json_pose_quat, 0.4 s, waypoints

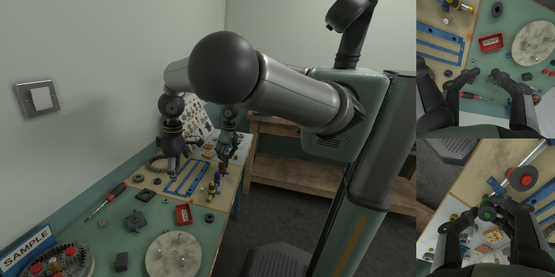R 432 3 72, 1 -1 -100, 55 83 0, 28, tips 0 -21 145, 23 16 145, 0 25 147, -23 16 145. L 468 360 172, -1 0 -100, -43 90 1, 20, tips 0 19 145, 23 -102 129, 0 -18 147, -23 -102 129. Base. Camera 120 790 553, 43 -80 -42, -88 -48 3
{"right": {"position": [0.432, 0.003, 0.072], "rotation": [0.006, 0.289, 0.957, -0.002], "gripper": 0.028, "thumb": [0.000, -0.021, 0.145], "index": [0.023, 0.016, 0.145], "middle": [0.000, 0.025, 0.147], "ring": [-0.023, 0.016, 0.145]}, "left": {"position": [0.468, 0.360, 0.172], "rotation": [0.004, 0.218, -0.976, -0.003], "gripper": 0.020, "thumb": [0.000, 0.019, 0.145], "index": [0.023, -0.102, 0.129], "middle": [0.000, -0.018, 0.147], "ring": [-0.023, -0.102, 0.129]}, "base": [0.000, 0.000, 0.000]}

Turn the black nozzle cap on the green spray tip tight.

{"right": {"position": [0.430, 0.005, 0.072], "rotation": [0.002, 0.495, 0.869, -0.001], "gripper": 0.013, "thumb": [0.000, -0.015, 0.143], "index": [0.023, 0.017, 0.146], "middle": [0.000, 0.016, 0.145]}, "left": {"position": [0.469, 0.360, 0.172], "thumb": [0.000, 0.020, 0.145], "index": [0.023, -0.103, 0.130]}}
